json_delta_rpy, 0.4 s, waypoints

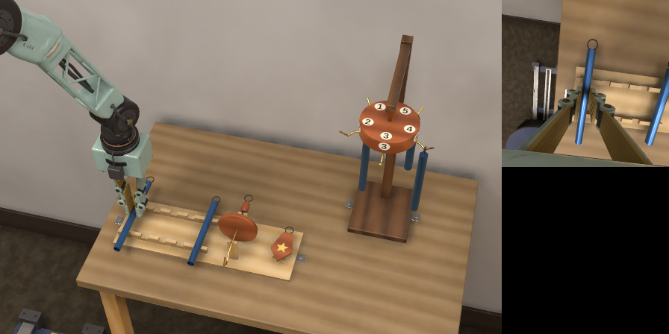R 751 -358 775, 0 0 -100, 0 -100 0, 16. Camera -459 -1065 2414, 64 21 -74, 27 -96 -3

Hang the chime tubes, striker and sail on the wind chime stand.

{"arm": {"position": {"x": 0.8, "y": -63.2, "z": 72.3}, "rotation": {"roll": -4.4, "pitch": -11.5, "yaw": -7.0}, "grip": 0.00}}
